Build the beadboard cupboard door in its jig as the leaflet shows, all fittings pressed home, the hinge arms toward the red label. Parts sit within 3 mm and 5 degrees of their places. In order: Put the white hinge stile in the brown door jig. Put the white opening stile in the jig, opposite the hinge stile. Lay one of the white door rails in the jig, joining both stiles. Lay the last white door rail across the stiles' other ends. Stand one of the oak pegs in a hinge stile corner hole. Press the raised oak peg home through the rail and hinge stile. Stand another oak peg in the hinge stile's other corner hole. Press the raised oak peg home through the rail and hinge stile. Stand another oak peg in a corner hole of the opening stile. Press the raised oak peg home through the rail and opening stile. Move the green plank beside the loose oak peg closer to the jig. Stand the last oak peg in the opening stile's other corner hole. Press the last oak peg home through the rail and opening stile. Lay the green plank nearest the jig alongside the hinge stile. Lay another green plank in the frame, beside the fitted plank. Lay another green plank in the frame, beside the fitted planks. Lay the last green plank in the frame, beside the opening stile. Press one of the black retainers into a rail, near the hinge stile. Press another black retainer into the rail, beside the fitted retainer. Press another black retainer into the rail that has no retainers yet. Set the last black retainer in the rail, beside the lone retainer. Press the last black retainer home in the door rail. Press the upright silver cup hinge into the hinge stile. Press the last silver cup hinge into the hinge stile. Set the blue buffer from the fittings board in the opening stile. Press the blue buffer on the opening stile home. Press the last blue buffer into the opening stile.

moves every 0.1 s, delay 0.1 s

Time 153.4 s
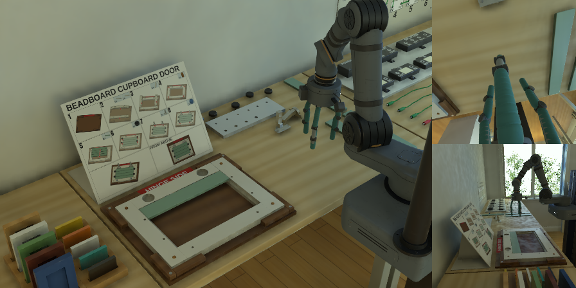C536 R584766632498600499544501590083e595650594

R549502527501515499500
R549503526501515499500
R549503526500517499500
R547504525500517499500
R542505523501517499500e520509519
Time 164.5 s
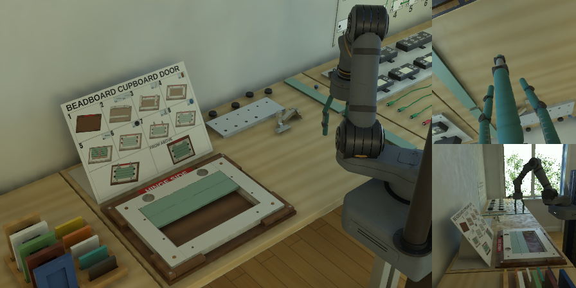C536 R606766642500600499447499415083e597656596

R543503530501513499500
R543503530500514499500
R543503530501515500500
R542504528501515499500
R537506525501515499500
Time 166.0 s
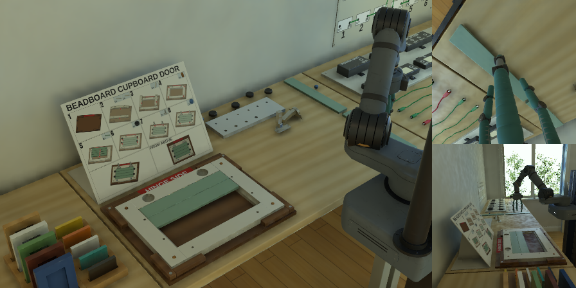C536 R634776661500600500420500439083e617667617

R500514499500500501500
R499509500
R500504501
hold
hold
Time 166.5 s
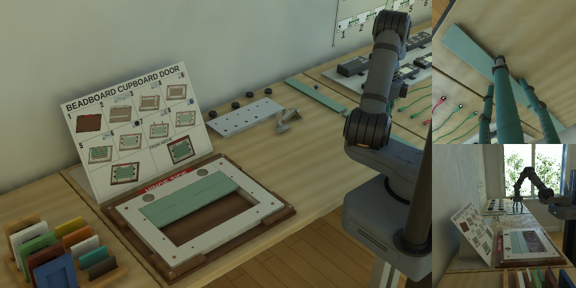C536 R634780661499600500420499439083e618669619

R500500500500500500470
hold
hold
hold
hold
hold
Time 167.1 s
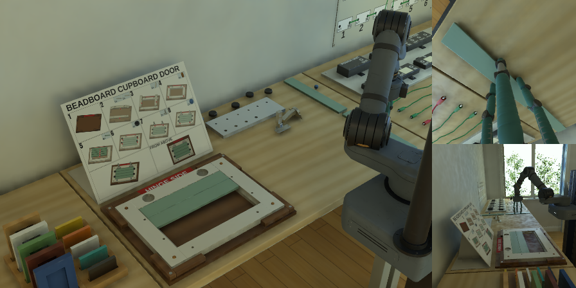C536 R634780661499600500420499439066e618669619

hold
hold
R500498500
R500487500
R498476499500499500500
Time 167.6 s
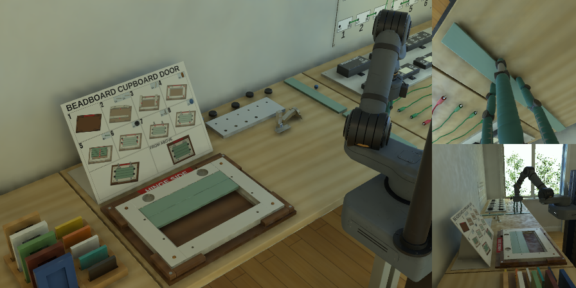C536 R634778661499600500420499439065e617668618

R491473492500495500500
R481476484500491500500
R469485476500487500500
R461493469500484499500
R458497466499484499500
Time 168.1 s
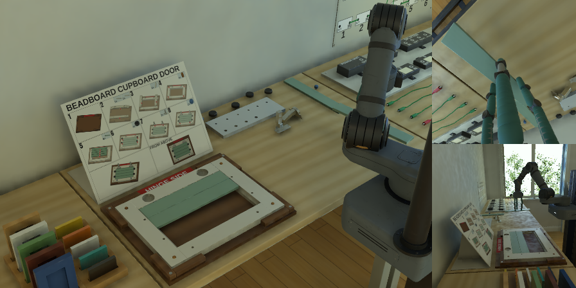C536 R621768652500600501434501425065e607659605

R456497465499485500500
R457497465499486500500
R457497466499486500500
R456498466499487500500
R456499465499487500500
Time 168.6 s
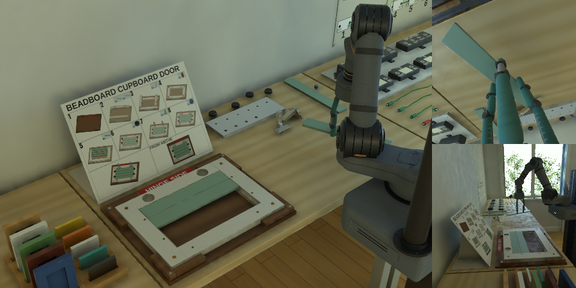C536 R597766633500600501456501410065e593653589

R456498465500487500500
R456498465500488500500
R456498466499488500500e480499469
R456499466499488500500e481500472
R456499465499488500500
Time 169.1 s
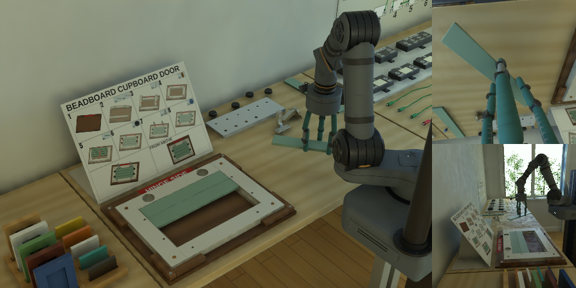C536 R573766614501600501478501402065e581651572

R457499465500488501500
R457498466500488501500
R456498465500488500500
R456499465499488500500
R456500466499488501500
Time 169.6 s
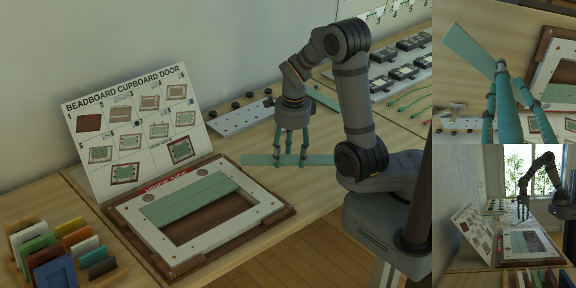C536 R549765595502600501501501400065e572651559

R456499466499488501500
R456499465500487501500
R456500465500487501500
R456500466500487501500
R456500466499486500500
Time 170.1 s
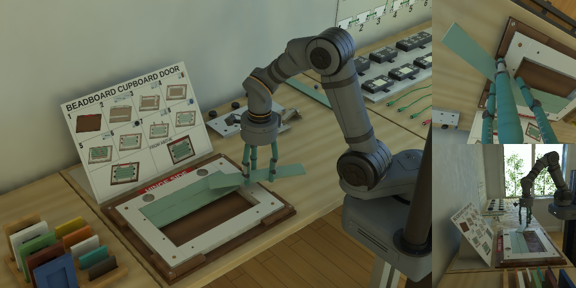C536 R525765577502600502525501403065e561654550

R456500466499486500500
R456501466499485501500
R457501466500484501500
R459501468500483501500
R463503472499484501500
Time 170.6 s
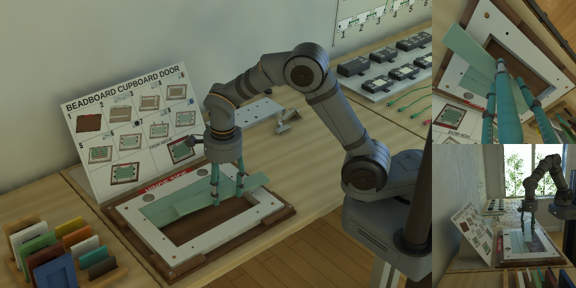C536 R499765557502600502555500417065e547661543

R476510483499490501500
R490515494499496501500
R497511500
hold
hold
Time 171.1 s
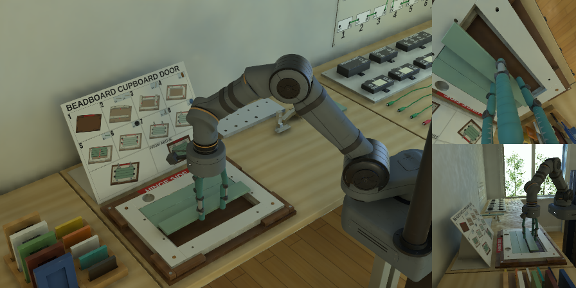C536 R494770554502600501561500420065e541665542

hold
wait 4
R501501501500499500500
R501502501
R500504500
R499505500500500499500
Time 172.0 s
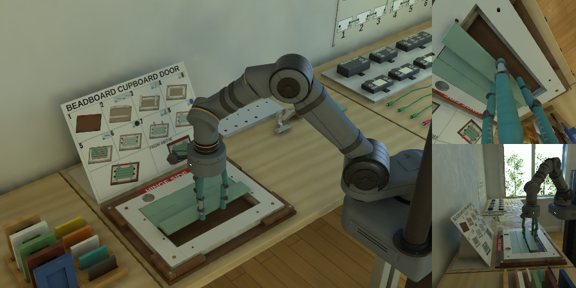C536 R494771554502600501561500421065e541665542

R498503500
R497501500
R498502501499500502500
R500503501499500503500
R500502501499500502500
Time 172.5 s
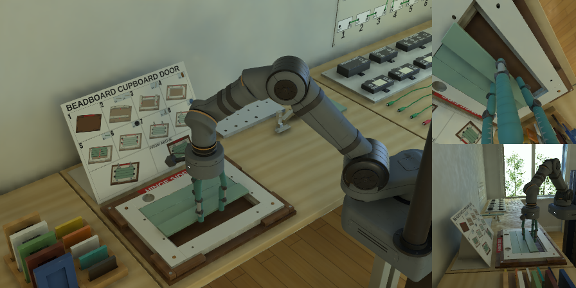C536 R494773554501600500561500421065e541666542

hold
R500501501
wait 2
R500501501500500500510
R500501501500500500509
hold
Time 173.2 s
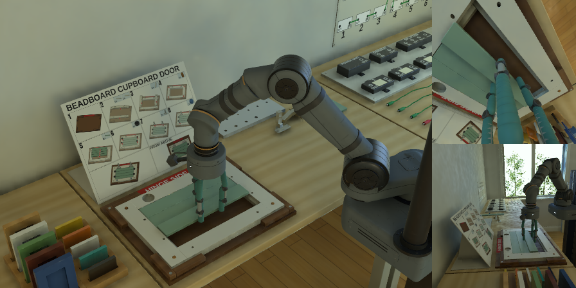C536 R494773555500600500561500421068e541666543

hold
R500494499
R500484499
R504479505500502500509
R511480515500506500500
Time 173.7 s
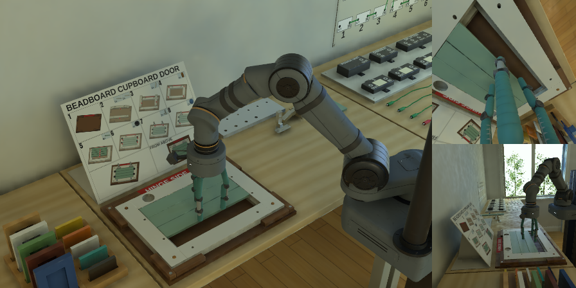C536 R494767555500600500560500420076e543663543

R519485527500511500500
R526489538500514500500
R530492544500516499500
R532494545500516499500
R532495545500514499500
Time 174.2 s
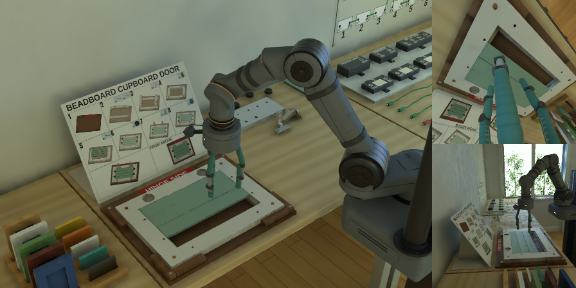C536 R508761575499600500538501407083e554657552

R531496545500513499500
R531497546500513499500
R531498546500513499500e513500521
R531498546500512500500
R532498545500512500500
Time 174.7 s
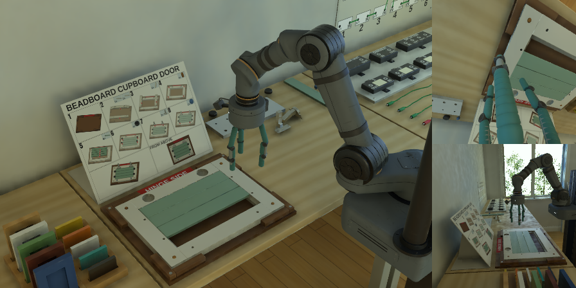C536 R526760600499600500514500401083e562656564

R532499546500512499500
R531499545500511499500
R531500545501511499500
R531500545501511500500
R531501546500511500500
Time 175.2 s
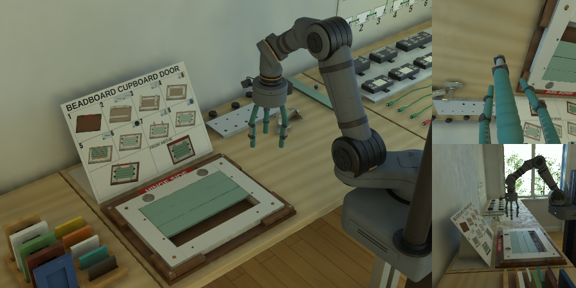C536 R542759622500600500495500400083e569657580

R532501546500512500500
R531502545501512500500
R531502545501511499500
R531502545501511499500
R531503546501511500500
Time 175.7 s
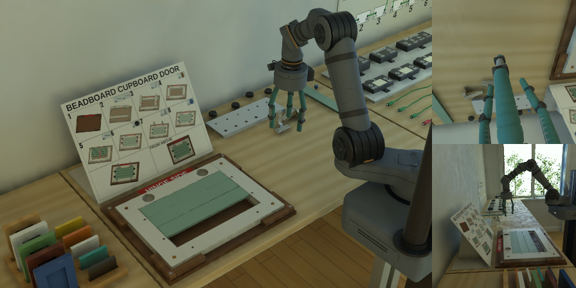C536 R561760649500600499471499404083e576661598

R531503545501511500500
R531503545500512500500
R531504545500512500500
R532506546501512500500
R531506545501513501500
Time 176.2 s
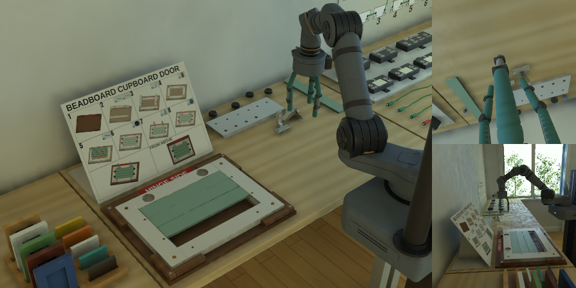C536 R577762671501600499452499412083e586671619

R530506545501514501500
R531507545501514500500
R531509545501515500500
R529510543501515500500
R526512539502515500500
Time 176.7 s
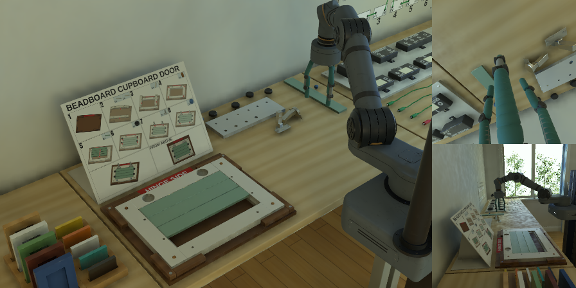C536 R594766695500600498430499428083e600687640

R519515529502512500500
R509517515
R501514505501501501500
R498507501
hold
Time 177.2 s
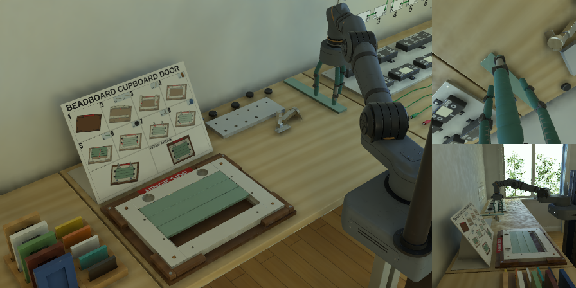C536 R601773705500600499421499438083e605698647

hold
R499507500
R499514500500501500500
R499515501
R500512501
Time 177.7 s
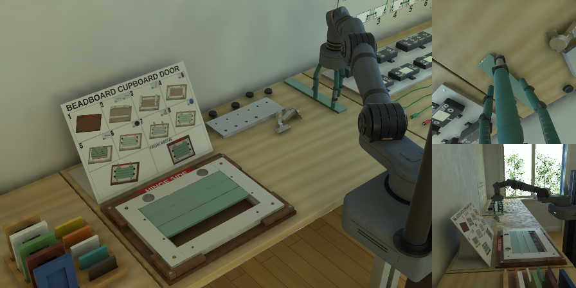C536 R601778705500600499421499439083e605700647

R501507500
hold
hold
hold
R499500500501500500470
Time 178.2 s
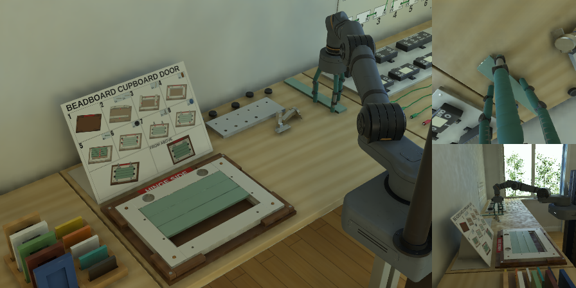C536 R601780705500600499421500439083e604700647

hold
R500499500500500500500
hold
hold
hold
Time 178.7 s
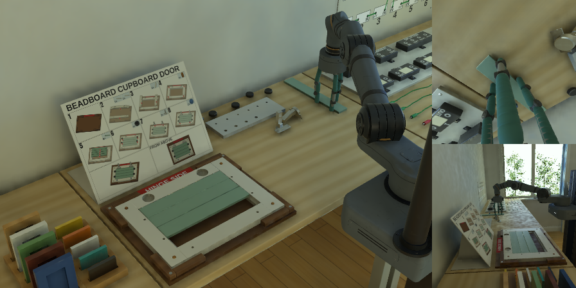C536 R601780705500600500421500439066e604700647

hold
hold
R500499500
R500489500
R500476499
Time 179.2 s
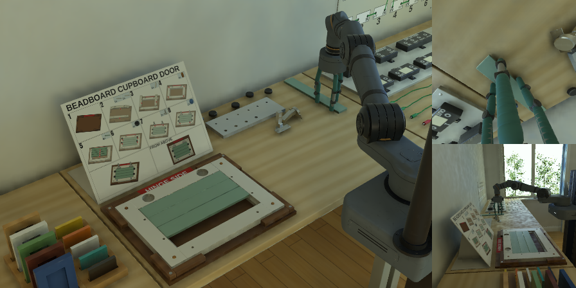C536 R601778705500600500421500439065e604699647

R496469492500497500500
R491469483500493500500
R483474471500488500500
R477480459500484499500
R474484453500483499500
